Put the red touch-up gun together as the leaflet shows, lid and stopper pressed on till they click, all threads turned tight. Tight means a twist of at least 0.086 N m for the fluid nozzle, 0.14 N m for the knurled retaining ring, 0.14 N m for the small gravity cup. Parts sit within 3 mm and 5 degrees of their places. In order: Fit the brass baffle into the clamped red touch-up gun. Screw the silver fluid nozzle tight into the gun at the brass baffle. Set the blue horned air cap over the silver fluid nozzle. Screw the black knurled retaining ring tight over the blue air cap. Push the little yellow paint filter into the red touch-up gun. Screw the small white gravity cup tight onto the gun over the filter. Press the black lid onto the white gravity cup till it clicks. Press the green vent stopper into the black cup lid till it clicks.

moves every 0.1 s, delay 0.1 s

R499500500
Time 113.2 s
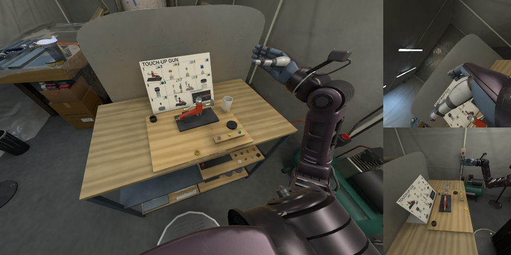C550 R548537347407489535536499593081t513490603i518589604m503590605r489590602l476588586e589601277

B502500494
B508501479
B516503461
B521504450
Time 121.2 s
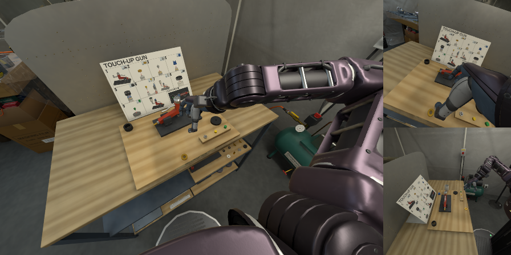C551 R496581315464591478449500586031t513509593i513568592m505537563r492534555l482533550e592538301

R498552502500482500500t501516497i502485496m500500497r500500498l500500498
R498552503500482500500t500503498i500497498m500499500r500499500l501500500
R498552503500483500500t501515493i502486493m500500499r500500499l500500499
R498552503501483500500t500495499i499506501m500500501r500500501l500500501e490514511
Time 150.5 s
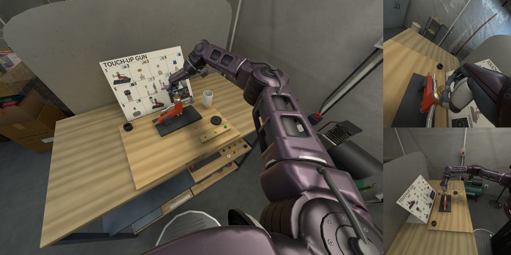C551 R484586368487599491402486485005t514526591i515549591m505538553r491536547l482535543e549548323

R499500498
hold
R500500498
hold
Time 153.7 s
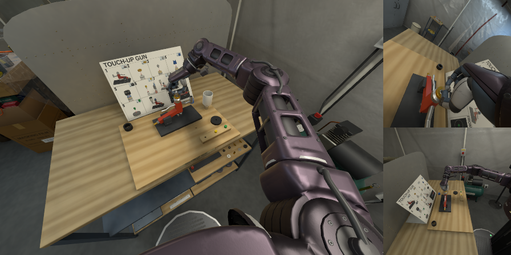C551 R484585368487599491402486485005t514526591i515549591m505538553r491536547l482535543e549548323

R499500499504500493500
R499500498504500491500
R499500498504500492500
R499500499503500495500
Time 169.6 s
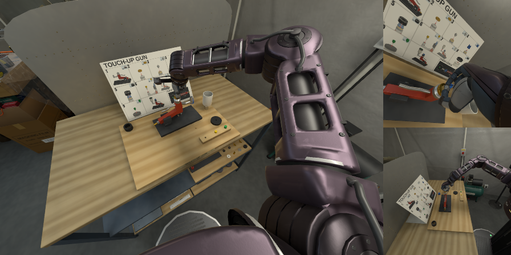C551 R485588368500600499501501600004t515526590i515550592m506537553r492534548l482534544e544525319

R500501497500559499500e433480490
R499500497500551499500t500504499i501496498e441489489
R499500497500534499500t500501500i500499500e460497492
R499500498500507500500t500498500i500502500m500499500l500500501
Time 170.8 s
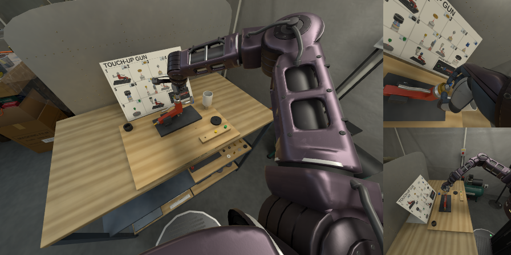C551 R485588368501600499467501594013t515522590i515557592m506537559r492534552l482534547e553526318

R499499501500450500500l500500501
R498499501501452501500t500505500i501495500r500500503l500499502e513534506
R498499500501451501500e505542508
R499500499500453500500i500494500
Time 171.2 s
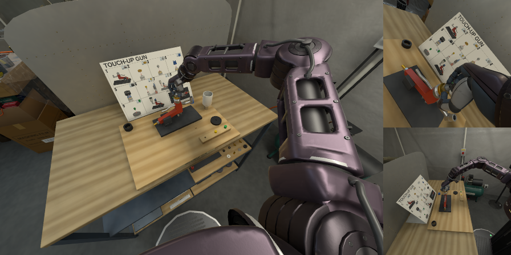C551 R485588369501600500415500553009t515524590i515555592m505537562r492534555l482533549e559538320

R500500498500468500500t499498500i500494500
Ri500498499
Rt500501499i501497498r500500499
Rt501505498i501495496m500500498r500500497l500500498
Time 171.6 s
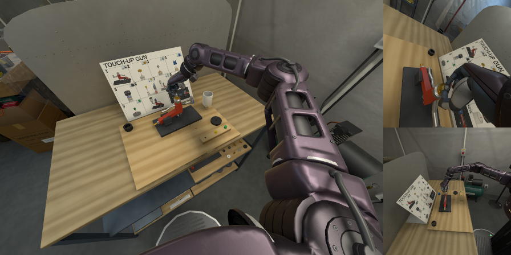C551 R485588368500600500402500519007t514524590i515551592m505537562r492534556l482533550e557544321

Rt501507497i501493496m500500497l501500498
hold
R500499499t500506498i501492496m500500497r500500498l501500498
Rr500500498
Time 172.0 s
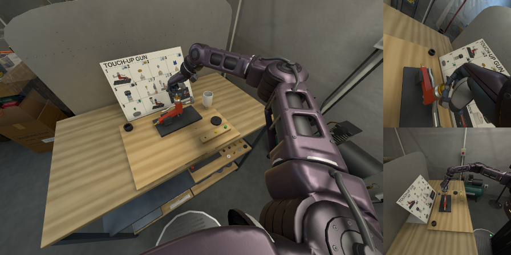C551 R485588368500600500402500519005t515526590i515550591m505537558r492534552l483533547e557544322

R500499499500503500500m501500497r500500498l500500498
R500500499500519500500r500500498l500500498e508486496
R501500499501536500500m500500497r500500498
R501500499501545500500r499500498l500500498
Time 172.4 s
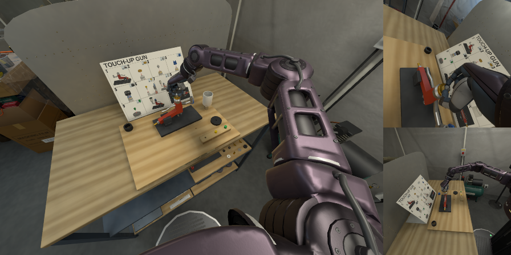C551 R485588369501600500409501542005t514526590i515550591m506537556r492533550l483533545e559539320

R501500499500548500500
R501500498500549500500m500501498r500501498l500501499e490478497
R501500498500553500500
R501500498500558500500
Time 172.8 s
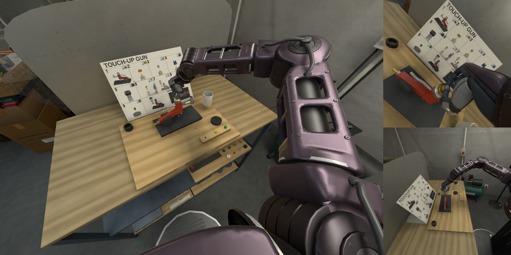C551 R485588368501600499455501589005t515526590i515550591m505538553r492534548l482533544e555530319

R501500497501561500500
R500501497501562500500r499501499l500501499e446481499
R500501497500561499500e434473491
R500500497500558499500t500505499i501494498e434481489
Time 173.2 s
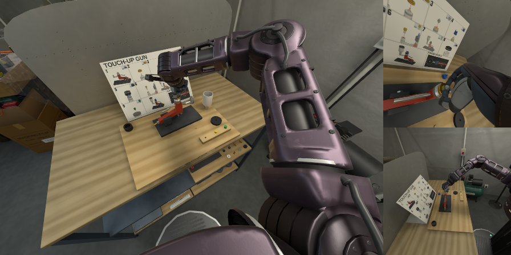C551 R485588368500600499537501593005t515526590i515550591m505538553r492535547l482534543e535522319

R499499497501544499500t500502500i500498500r501500500l500499500e451494491
R499500498501523500500t500499500i500501500r501499501l500499501e472497494
R500500499500493500500t500496500i500503500
R500500499500467500500t500495501i500504500
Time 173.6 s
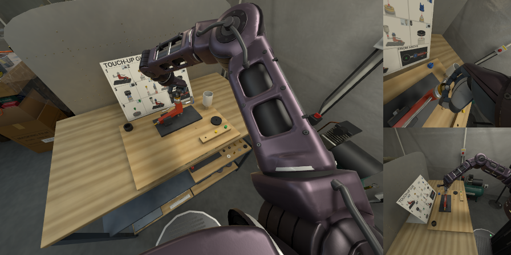C551 R486589368500600499567500575007t514525590i515552591m505538553r492534548l482534544e524520316

R500499499500452500500t500497500
R500499499500449500500i499503500m500499503r500500502l500500501e554509507
R499499499500449500500m500499506r499500503l501499503e558523509
R500499500500449501500i500502500m500499507r500499503
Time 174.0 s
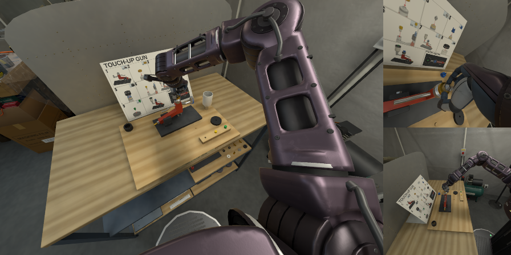C551 R485588368501600499505501600012t514522590i514556592m505537555r492534550l482533545e543522318

R499499500500449501500i500501500m500500505r499500505l500501503
R499499500500450500500t500500501m500500504l500500503
R498499499501451500500
R499499500501453501500t500503500i500496500m500500502r500500502l500499502
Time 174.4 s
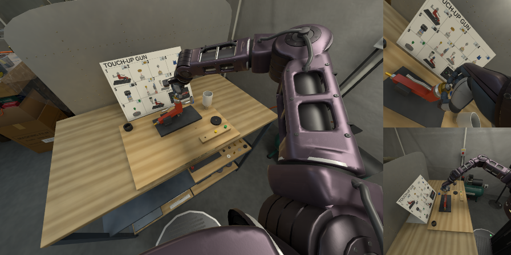C551 R485588368501600500439501580012t514522591i514556592m505536561r491534554l482533549e557529319

R499499500500452501500t500505500i500495500
R499499500500452500500t500505500
R498500499500465501500i501495500
R499500498500483501500i500500499
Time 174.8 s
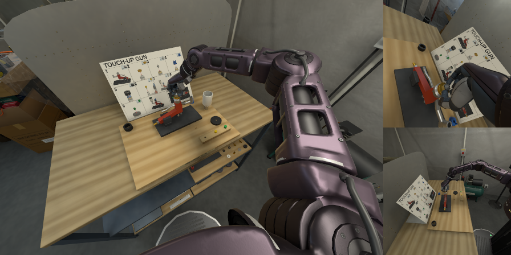C551 R485588368500600500405500531005t514526591i515552592m505536562r492534556l482532550e558540321

Rt500499499i500498499
Rt501502498i501496498m500500498r500500498l501501499
Rt501505497i502492497m500500497l501500498
R499500499501507499500i501493496r500500497
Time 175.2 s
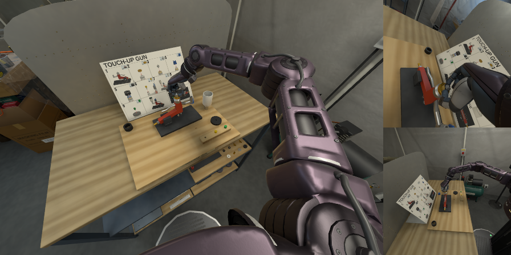C551 R485588368500600500404500528005t515527590i515551591m505536561r492534554l482533549e558541321

R500499499501524499500t500506498i501492497m500500497l501500498
R501499498500539500500i501492497r500500498l501500498e504470493
R501499498500546500500m500500497r500500498
R500500498500547500500r500500498l500500498e492481497
